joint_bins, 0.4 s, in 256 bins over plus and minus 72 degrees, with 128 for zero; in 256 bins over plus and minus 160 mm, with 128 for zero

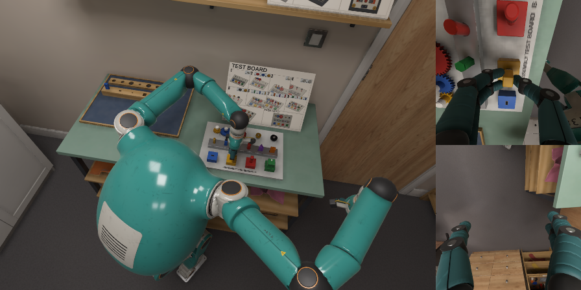R joints 105 141 -69 109 115 -99 -30, 272 -555 1013, 0 0 -100, 89 46 0, 126, tips 0 -75 146, 12 74 147, -12 74 147. L joints 125 29 -77 108 -82 88 -46, 357 -73 875, 1 2 -100, -88 -47 -2, 11, tips 0 14 145, 12 -14 146, -12 -14 146. Torso joints 371. Base. Camera -239 -380 1824, 50 33 -80, 60 -79 5

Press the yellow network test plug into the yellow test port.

128 128 128 128 128 128 128 255 128 128 128 128 128 128 128 128 128 127 128 127 128 127 127 128 0 128 128 128 128 128 128 128 128 128 128 128 128 128
